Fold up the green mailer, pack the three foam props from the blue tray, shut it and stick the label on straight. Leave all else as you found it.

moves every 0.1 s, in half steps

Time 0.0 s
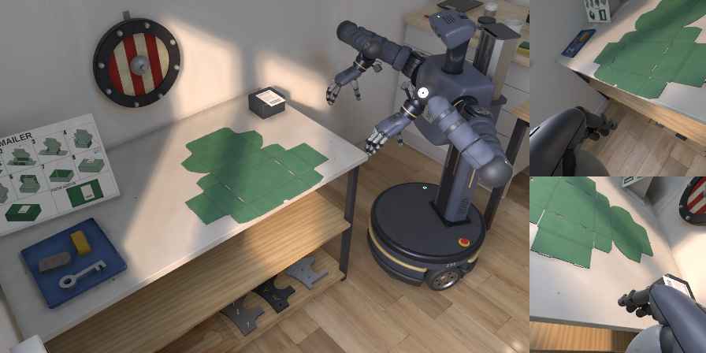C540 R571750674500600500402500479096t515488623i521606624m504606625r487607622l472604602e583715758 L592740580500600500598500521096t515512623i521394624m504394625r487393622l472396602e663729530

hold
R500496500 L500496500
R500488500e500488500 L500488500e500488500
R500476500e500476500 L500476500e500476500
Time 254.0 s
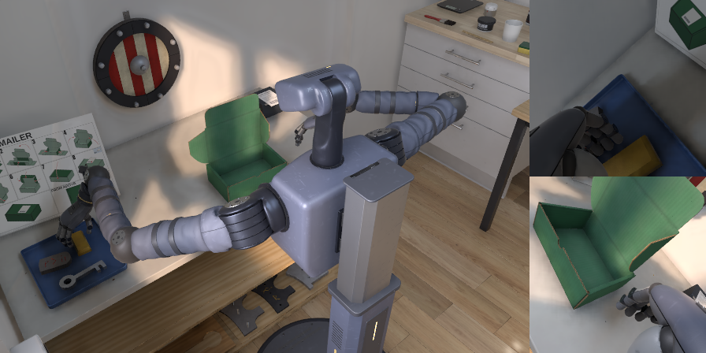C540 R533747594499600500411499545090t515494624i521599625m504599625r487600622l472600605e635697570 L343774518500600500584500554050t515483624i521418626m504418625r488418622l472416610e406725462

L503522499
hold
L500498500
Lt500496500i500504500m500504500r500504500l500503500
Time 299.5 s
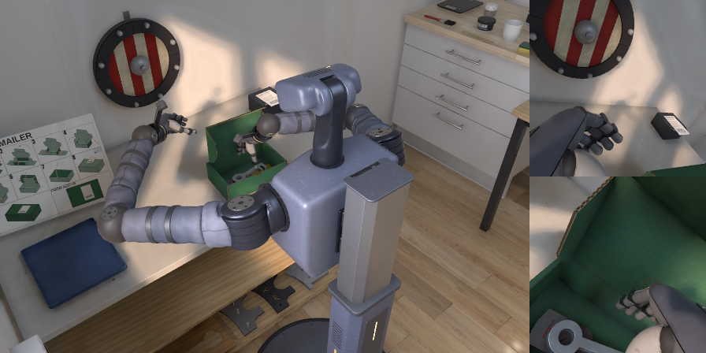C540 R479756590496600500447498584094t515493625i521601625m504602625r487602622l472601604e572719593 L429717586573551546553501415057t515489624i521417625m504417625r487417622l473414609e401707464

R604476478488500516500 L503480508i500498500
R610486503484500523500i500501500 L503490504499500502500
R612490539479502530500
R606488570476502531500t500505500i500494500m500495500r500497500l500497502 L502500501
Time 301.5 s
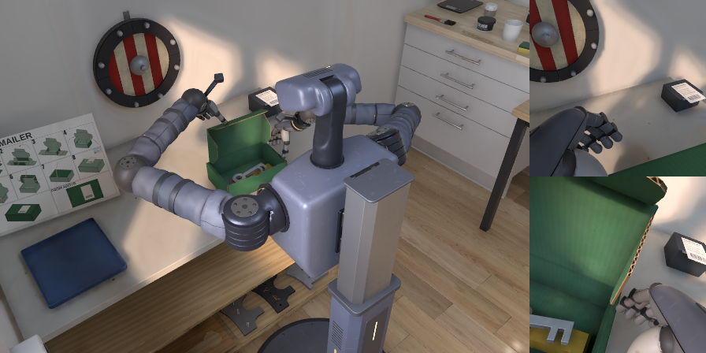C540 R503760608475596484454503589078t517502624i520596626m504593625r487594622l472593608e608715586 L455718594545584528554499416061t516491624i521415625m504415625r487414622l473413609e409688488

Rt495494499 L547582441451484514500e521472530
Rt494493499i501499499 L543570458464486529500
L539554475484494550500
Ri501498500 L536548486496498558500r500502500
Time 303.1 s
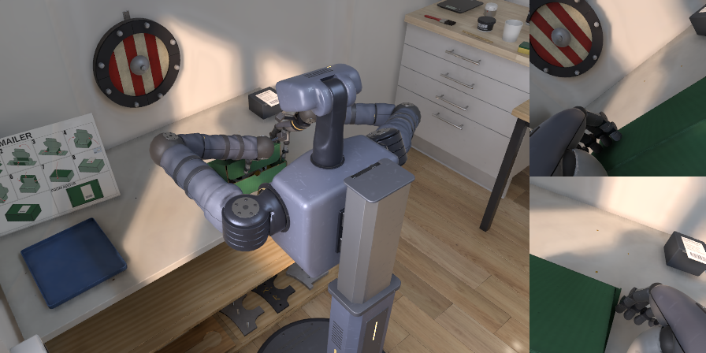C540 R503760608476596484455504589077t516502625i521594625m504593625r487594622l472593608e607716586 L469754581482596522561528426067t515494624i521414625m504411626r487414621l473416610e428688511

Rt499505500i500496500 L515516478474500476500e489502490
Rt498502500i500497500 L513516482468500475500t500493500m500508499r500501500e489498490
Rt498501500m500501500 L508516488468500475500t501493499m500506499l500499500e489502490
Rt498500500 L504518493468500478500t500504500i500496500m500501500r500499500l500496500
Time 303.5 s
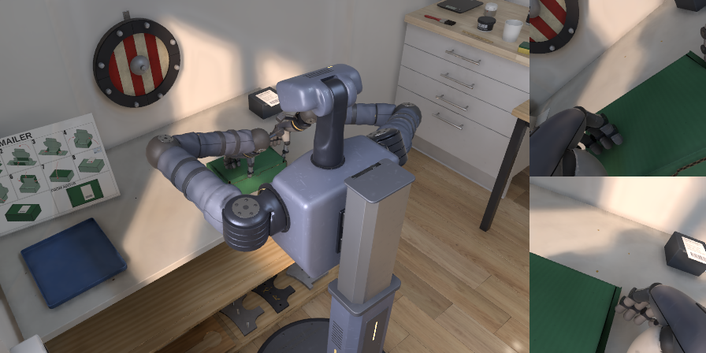C540 R504760608476596484454503589075t517503624i521593625m504592625r487594622l472593608e608716586 L473757575499600501563501423053t515485624i521419625m504416625r487416621l473418609e426688509

Ri500499500 L502516496472500480500t500506500
Rt498499500 L501512498480500486500i500497500l500496500
L500512500487500491500
Li500500501
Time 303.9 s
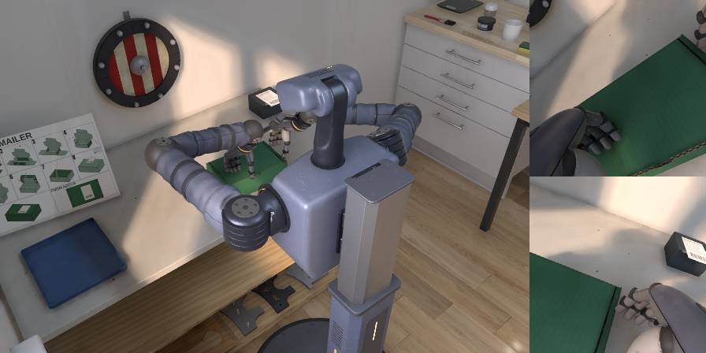C540 R504760608476596484454503589075t517503624i521593625m504592625r487594622l472593608e608716586 L474758574510599487563484424061t515491624i521413625m504416625r487415621l472413609e425690509

Li500501501
Li500502501
hold
L498516499495502497500
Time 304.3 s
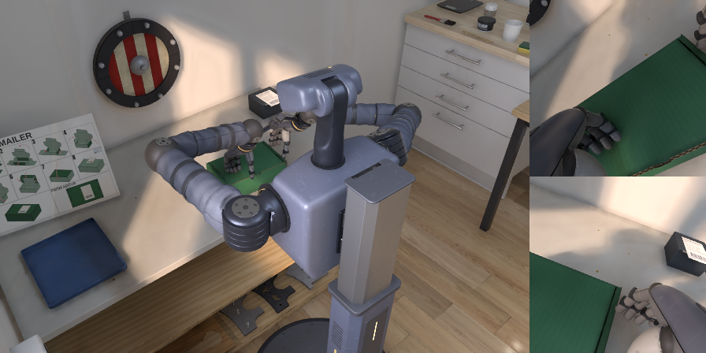C540 R504760608476596484454503589075t517503624i521593625m504592625r487594622l472593608e608716586 L474758574510599487562484424062t515491624i521414625m504416625r487415621l472413609e425690509

Li501503501
Rt498498500
L500514500t500501500i501502501m500498500r500498500l500498500
R496522494 L501494498
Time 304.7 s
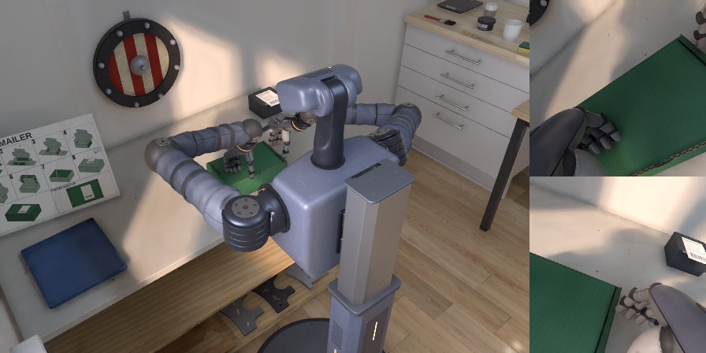C540 R504760608476596484454503589075t517503624i521593625m504592625r487594622l472593608e608716586 L474758574510598486562483423063t515492624i521413626m504415625r487414621l472411609e425690508

R499508493 L499470497496502498500
R500488496i500500501m500501500r500501500l500502499 L491458505500510500500t500501500i500500499
R503466499504500500500t498499500i500498500m500499500r500499500l500501500 L484462510503522499500t500499500m500502500r500502500l500502500
R509450518516498503500i500498500r500498500l499500500 L475476515503536499500t500495500i499498499m500501500e478488476
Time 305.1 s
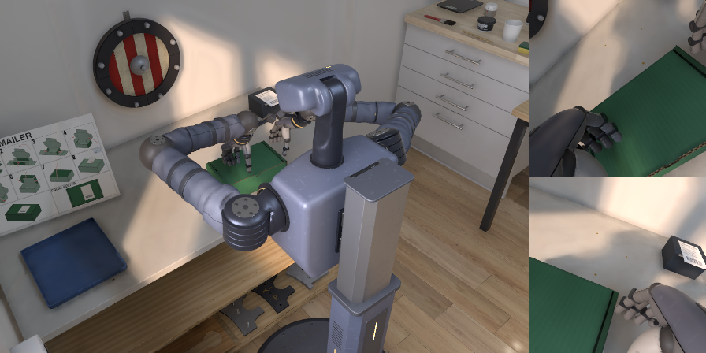C540 R504755608476596487454501589076t515502624i521592625m504592625r487593622l473594608e608715587 L472750575509598485552482416062t515492624i521415625m504415625r487414621l472413610e423686506

R517452542529496505500t499505500i500497500m500496500r500497500l500495501 L467486522504546500500t500489500i499502500m500503500r500504500l500503500e471496468
R525454568541494507500t500506500i500494500m500495500r500496500l500497501 L463494526507550499500t500496500i500503500m500501500e471508468
R529458587551492509500t500510500i500490500m500491500r500492500l500492501 L462498528508552497500t501490499i500509500m500505500r500504500l500504500e473512469
R523468598548492510500t500505500i500489500m500490500r500489500l500493501 L463496526507552499500t500501500i500501500m500501500
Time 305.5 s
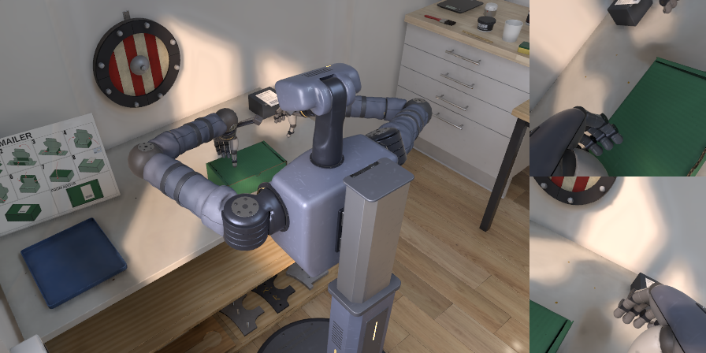C540 R509745625470594517451470582060t515510624i521584625m504585625r487586622l472586609e615710584 L463749581505599487516486402048t516482624i521420625m504418625r487418621l472417610e417687499

R516482604542494509500t500508500r500489500 L462496524509552500500t500492499i500504500m500503500r500504500l500503500
R510496616534498508500t500504500i500495500m500495500r500495500l500495500 L461498525509552500500t499503500i500501500m500503500
R504506624528500507500t500507500i500495500m500495500r500495500 L460498527507550499500t500497500i500504500m500502500r500504500l500503500
R498512622522502509500t500503500i500495500m500495500r500494500l500496500e466520515 L461498525507550499500t500503501m500503500l500502500
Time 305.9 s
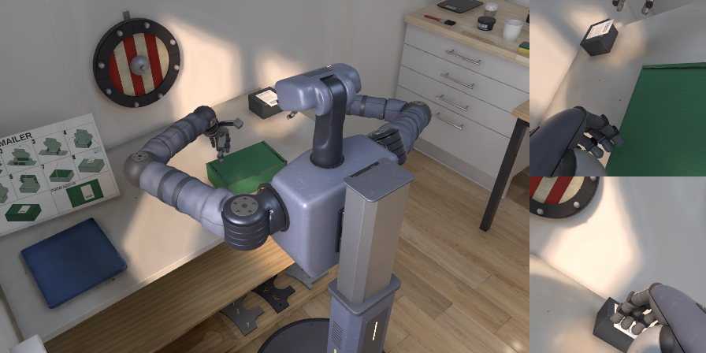C540 R511744652465586538451449571045t515516624i521576625m504577625r487577622l472580609e615713583 L455748587501600492478492403044t515481624i521422625m504421625r487422622l472420610e414691495

R498514617519502507500t500507500i500495500m500495500l500496500 L464496524507552499500t500495500i500503500m500501500r500503500l500504500
R497514615519502507500t500503500i500495500m500495500r500495500l500496500 L464496524507552499500t501485497i500508499m500504499r500502500
R497516615519502507500t500504500i500495500m500495500r500494500l500496500 L461496525509552500500t500498500i500504500m500505500r500504500l500504500
R497516616516502508500t500504500i500495500m500495500l500496500 L461496525508552502500
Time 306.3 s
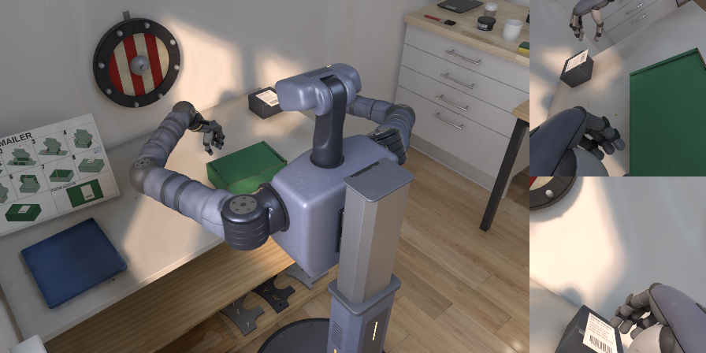C540 R511747678461578549455437563035t515521624i521570625m504570625r487570622l472575609e604717587 L446746592500600497442498418032t515474624i521428625m504425625r487426622l472424610e415698497

R496514607516504508500m500496500l500495500 L464498523506550501500t500504501m500499500
R495508564t500504500l500496500 L480500514504532500500t500503500m500502500
R497504521504502502500t500502500i500498500 Lt500501500
Rt501509498i500495499m500498499 L499498497
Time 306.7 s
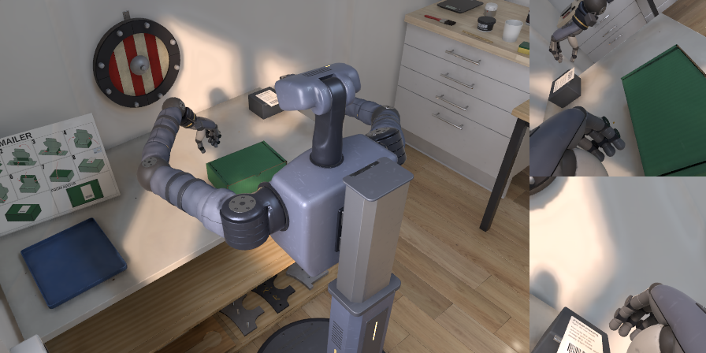C540 R510748690460574555457432560027t515525624i521566625m504567625r487568622l472570609e593720590 L443746595500600500428500431036t515478624i521427625m504427625r487427622l472425610e419701502

Rt500502500i500499500m500499500
R500500500500500500500i500502500m499500500
hold
Rm500501500 L501500498
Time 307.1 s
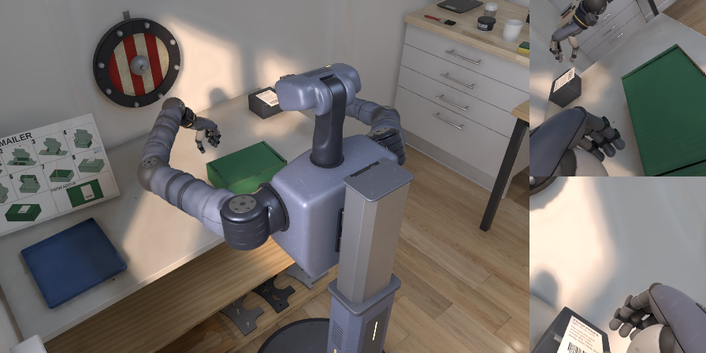C540 R510748690460574555457432560025t515527624i521567625m504567625r488568622l472570609e593720590 L442746595500600500428499431036t515478624i521427625m504428625r487427622l472425610e419701502

hold
hold
hold
hold
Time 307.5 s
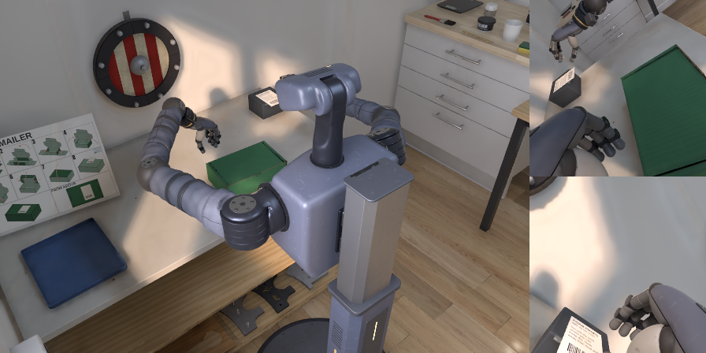C540 R510748690460574555457432560026t515527624i521567625m504567625r487568622l472570609e593720590 L443746595500600500428499431036t515478624i521427625m504428625r487427622l472425610e419701502

R495514496510500507500
R495528493518500513500
R503544495520500514500
R505544498520500514500
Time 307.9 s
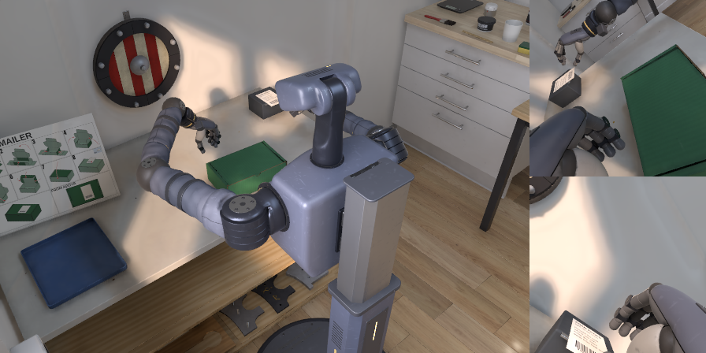C540 R509754689454563563463422551026t515527624i521567625m504568625r487568622l472570609e588736584 L443746595500600500428499430036t515478624i521427625m504428625r487427622l472425610e419701502

R500544509514502511500
R489538519510502507500t500504500i500496500m500496500r500496500l500495500
R480528523i500499500m500499500
R480520523t500508498i500496499m500498499r500495500l500495500
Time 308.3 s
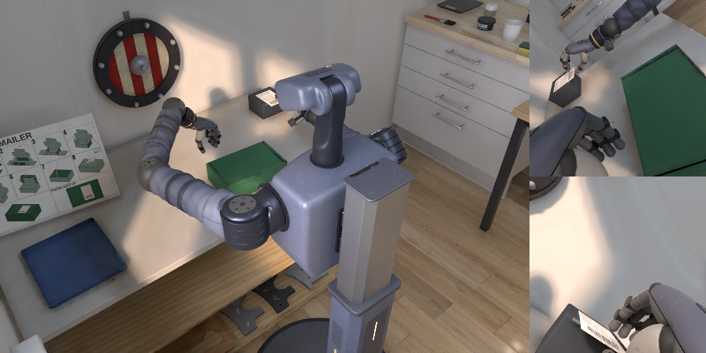C540 R507761694451556567467417546020t515530624i521565625m504565625r488564622l472566609e575743581 L443746595500600500428499431036t515478624i521427625m504428625r487427622l472425610e419701502

R487508518t500504500i500496500m500496500r500494500l501494500
R493502510r500494500l501494500
R496500503i500497501r500494499l500494500
Rt500503500i500496500m500496500r500494499l500494500
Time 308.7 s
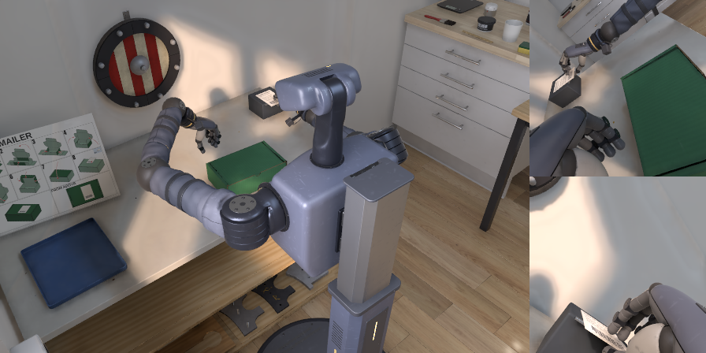C540 R505762695451556567467417546013t515533624i521561626m504561625r487557622l472559610e569740583 L443746595500600500428499431036t515478624i521427625m504428625r487427622l472425610e419701502

Rt500504500i500495500m500496500r500494500l500494500
Ri500494500m500496500l500495500
Rt500504500i500495500m500495500r500497500
Rt500504500i500494500m500495500r500499500
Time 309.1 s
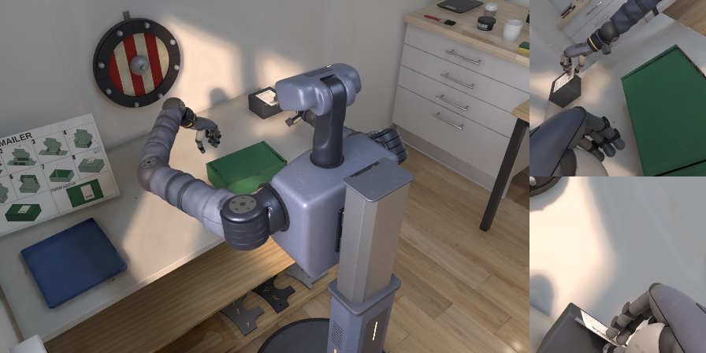C540 R505762695451556567467417546004t515537625i521555626m504556625r487553622l472553610e570740583 L443746595500600500428499431036t515478624i521427625m504428625r487427622l472425610e419701502

Rt500505500i500499500m500495500
Rt500502499i500497499m500500499r500499499l500498500
Rt500507498i500495498m500499499r500498499 L500500500
Rt501512496i500491497m500497498r501497499
